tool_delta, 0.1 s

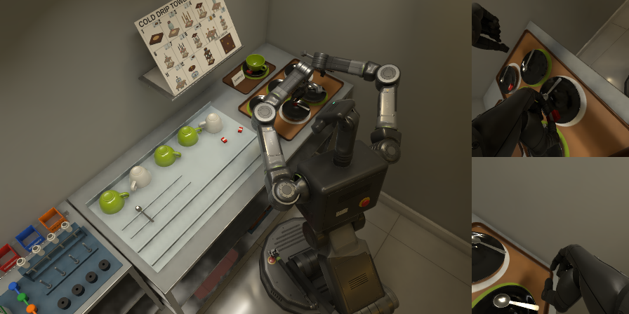R 470 1164 1366, 15 98 16, 64 -22 74, 7, tips 17 31 107, 18 63 108, 6 43 74, -10 41 66, -21 39 60. L 280 1188 1171, -43 88 -19, -58 -44 -69, 6, tips 18 -31 107, 18 -60 108, 7 -43 68, -10 -41 61, -22 -40 55. Base. Camera 1284, 0 81 58, 100 0 0

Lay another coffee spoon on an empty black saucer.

R500500500t501500500i500500500m500500500l500500500 L503497513499499500497t500498499i500504498m500500500r500500500l500500500
